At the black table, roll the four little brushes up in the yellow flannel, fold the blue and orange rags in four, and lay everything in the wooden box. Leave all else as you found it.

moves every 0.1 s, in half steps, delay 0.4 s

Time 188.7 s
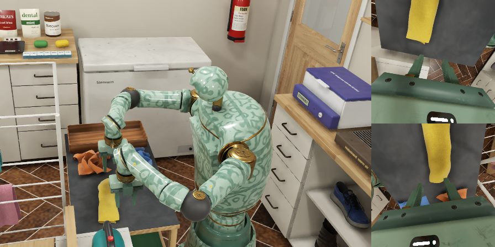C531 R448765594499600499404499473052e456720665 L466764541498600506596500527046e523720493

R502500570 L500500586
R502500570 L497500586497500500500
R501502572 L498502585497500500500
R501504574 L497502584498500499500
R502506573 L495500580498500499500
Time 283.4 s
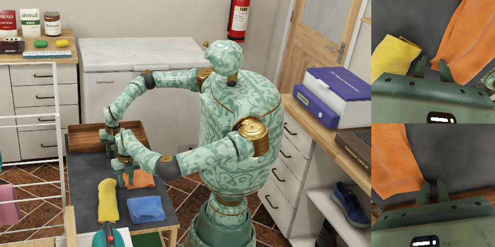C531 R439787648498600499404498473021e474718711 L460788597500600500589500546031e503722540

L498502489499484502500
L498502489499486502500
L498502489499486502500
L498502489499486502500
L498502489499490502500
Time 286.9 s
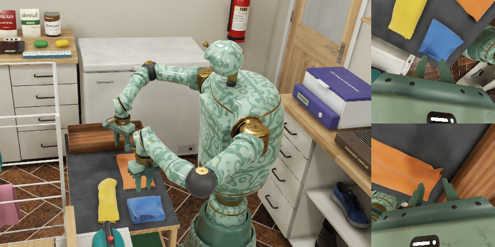C531 R451776649501600498420502560046e476709717 L481757554499600500584501554031e528702498

R517506504498534499500 L530484448498508499500
R517506504498532499500 L528484451500506500500
R515506503498530499500 L526486457500504500500
R513504502500526500500 L523490460498504499500
R510504503501522498500 L519492470498504499500
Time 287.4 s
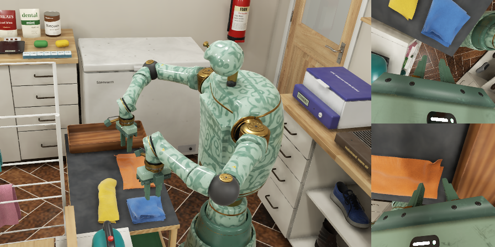C531 R455777650501600497445504584046e477709719 L491753538499600500587500548031e544700489

R508502503500516497500 L515492476500504500500
R506500502498508499500 L509496487
hold
R500500500
hold
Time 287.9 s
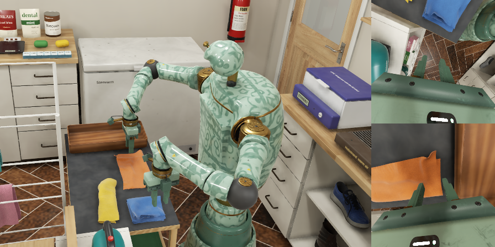C531 R459779651501600496469504595046e478709721 L497750527499600500590501544031e556699485

L500498500
hold
R502502501
R502508501
R502512501
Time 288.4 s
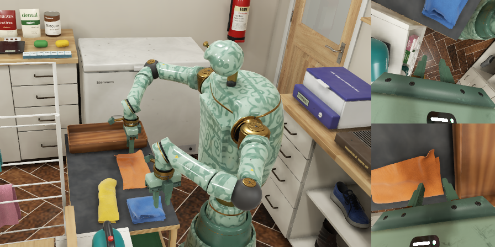C531 R459779651501600495473505596046e478709721 L498749525499600500590501543031e558699485

R499516502
R499518502
R502518501502500501500
R502516501
R500514500
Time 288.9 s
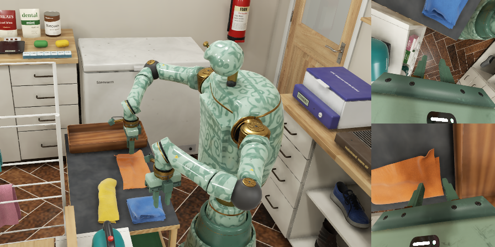C531 R460781651501600495473505596046e478710721 L498749525499600500590501543031e558699485

R500512500
R502510501
R502508501
R500508500
R500508500
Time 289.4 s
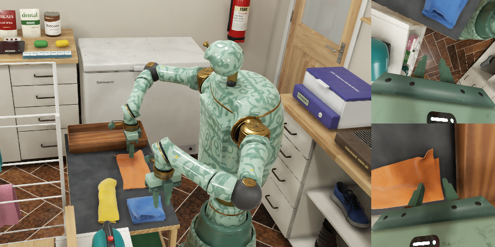C531 R459785652501600496472504596046e478712720 L498749525499600500590501543031e558699485

R500506500
R502504501
R502504501
hold
hold
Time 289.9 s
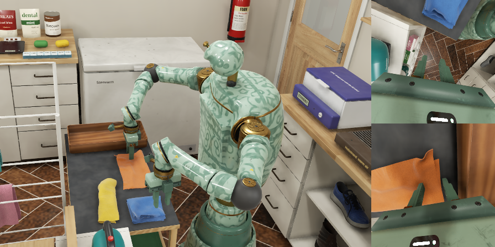C531 R459788652501600496473504596046e478714720 L498749525499600500590501543031e558699485

R501504498498500499493
R502504497
R502504494498500499493
R503506492
R503506492500500500496
R504506491
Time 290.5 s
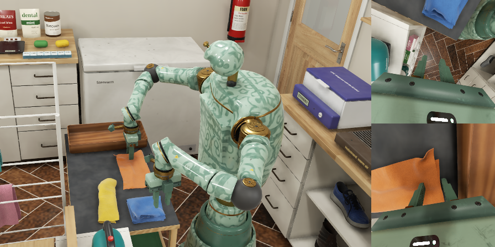C531 R459788651501600496472504596039e478714720 L498749525499600500590501543031e558699485

R503506492498500499500
hold
R502506497
hold
hold
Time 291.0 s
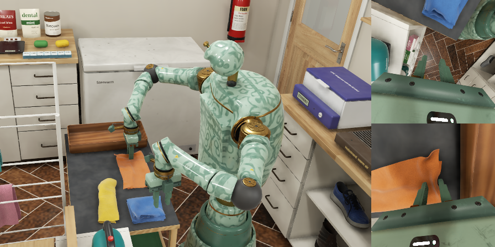C531 R460788650501600496473504596027e478714719 L498749525499600500590501543031e558699485

R503504495497500500493
R503504492
R503504492500500500493
R504504491
R503504492498500499495
R503504492
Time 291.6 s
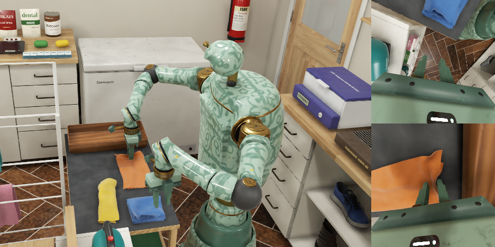C531 R460788649501600495472506596020e478714719 L498749525499600500590501543031e558699485

R505504493498500499497
R505504493
R505502493498500499497
hold
R503502495498500499500
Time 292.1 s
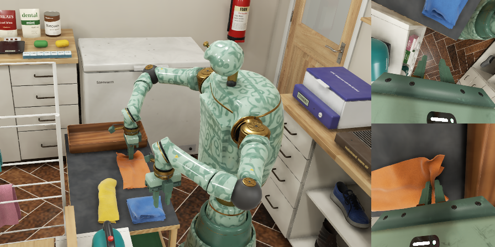C531 R460788648501600494473506596006e477714718 L498749525499600500590501543031e558699485

hold
R502502497
hold
hold
hold
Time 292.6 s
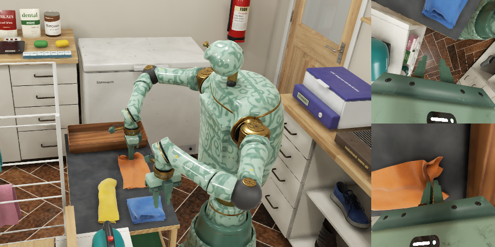C531 R461788647502600493473507596004e477715718 L498749525499600500590501543031e558699485

R502496497
R502488497500500500500
R502482497502500501500
R503478495504500501500
R502476494504500501500
R501474491504500501500
R504472488504500501500
R506468485506500502500
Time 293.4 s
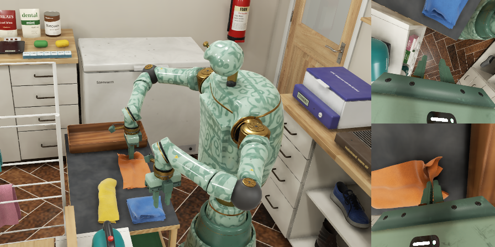C531 R461786646502600494473507596004e477714717 L498749525499600500590501543031e558699485

R506464477506500502500
R508464471508500503500
R509468470508500503500
R510472468509500501500
R510476468510500503500
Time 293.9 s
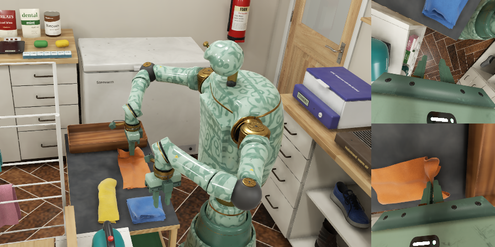C531 R462779643501600498473502596004e474709714 L498749525499600500590501543031e558699485

R510480468512500504500
R512482467512500504500
R510484465514500505500
R510488465514500505500
R510494465515500503500
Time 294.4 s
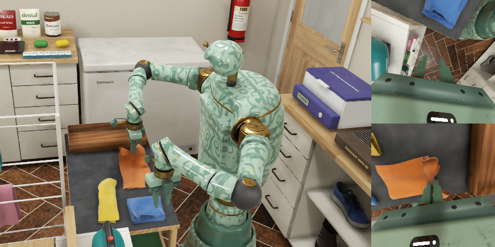C531 R464771635498600506472494596004e468703702 L498749525499600500590501543031e558699485

R510498468514500505500
R509502470514500505500
R509506470514500505500
R511508471514500505500
R510510473512500504500
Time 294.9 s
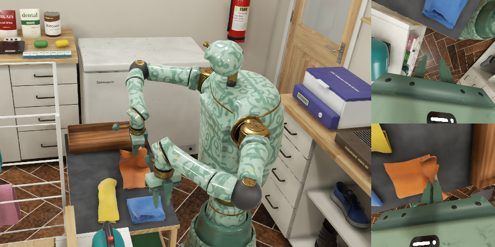C531 R467767625495598519473481594004e465697685 L498749525499600500590501543031e558699485

R507512473512500504500
R509512474512500504500
R509514477512500504500
R507516480512500504500
R507518480512500504500
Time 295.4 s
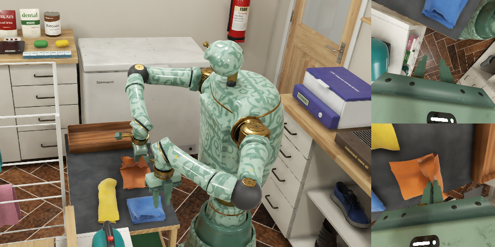C531 R469770617491594532474466591004e465695665 L498749525499600500590501543031e558699485

R507520480509500504500
R506524482509500504500
R504526483510500503500
R506526485510500503500
R508526486508498503500
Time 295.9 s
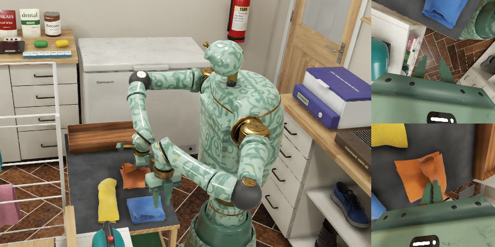C531 R471774611488589543476455586004e469697651 L498749525499600500590501543031e558699485

R504522488508498503500
R504518491506500502500
R503514492503500502500e508520489
hold
hold
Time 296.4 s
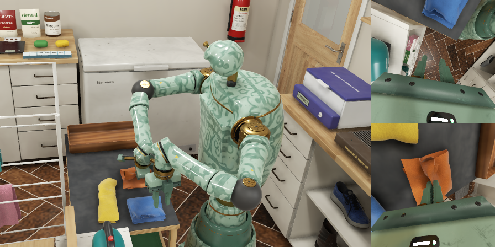C531 R472781607486585550477448582004e472701643 L498749525499600500590501543031e558699485

hold
R501500498500500500520
R501500498498500499500
hold
R502498501496500499500
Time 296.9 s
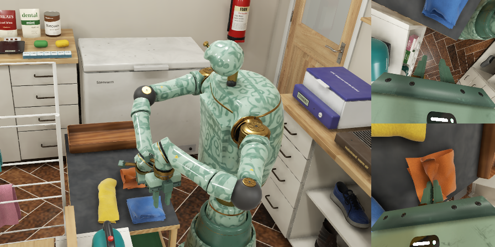C531 R473784605484583553477445580004e474705639 L498749525499600500590501543031e558699485

R502498501496500499500
R500498500496500499500
R501498498494500498500
R501500498492500497500
R501500498491500496500
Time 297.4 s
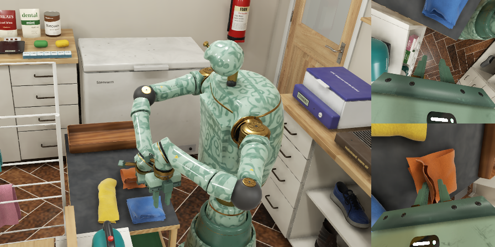C531 R473784605485584551477446581024e474705640 L498749525499600500590501543031e558699485

R501500498488500496500
R502502497483500496500
R502504497479500495500
R502504497476500493500
R502504497476500493500
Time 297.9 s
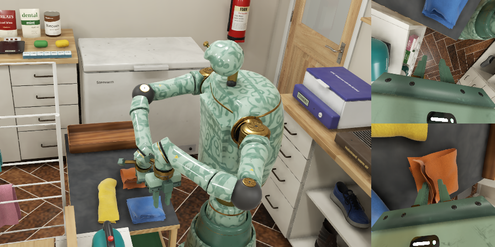C531 R473784604487588545475453585024e472705645 L498749525499600500590501543031e558699485

R502504497477500494500
R502504494480500493500
R503504492482500494500
R503502492485500497500
R504502491486500495500
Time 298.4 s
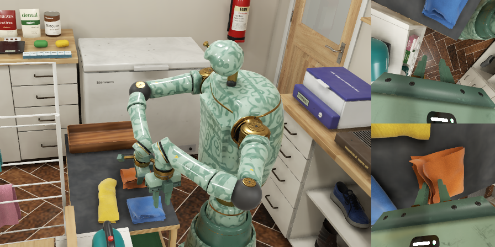C531 R473785603492596528473470592024e468707654 L498749525499600500590501543031e558699485

R505502489488500496500
R505500486488500496500
R505500486490500497500
R504502488491500499500
R505500486492502497500
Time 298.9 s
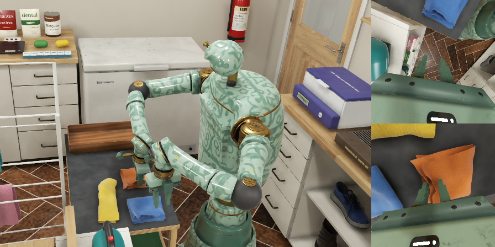C531 R474786601496599513472487595024e467711662 L498749525499600500590501543031e558699485

R505498486492500497500
R506498485492500497500
R506500485494500498500
R506500485494500498500
R506498485496500499500
